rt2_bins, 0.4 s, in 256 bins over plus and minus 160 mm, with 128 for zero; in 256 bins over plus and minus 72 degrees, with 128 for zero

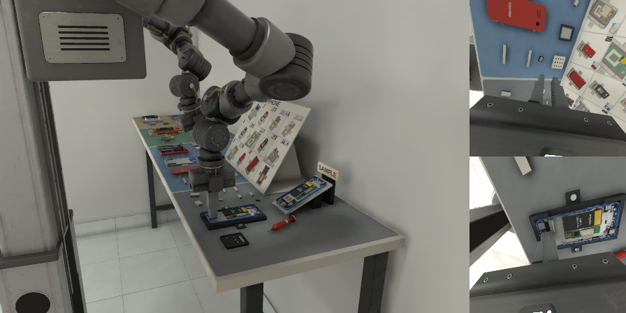R 285 39 27, 1 0 -100, 100 7 1, 0. L 338 348 133, 34 5 -94, 94 6 34, 15. Base. Camera 106 -773 430, 27 92 -29, 96 -28 0

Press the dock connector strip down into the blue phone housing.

0 129 127 130 128 128 128 254 128 128 128 128 128 128 220 128 128 128
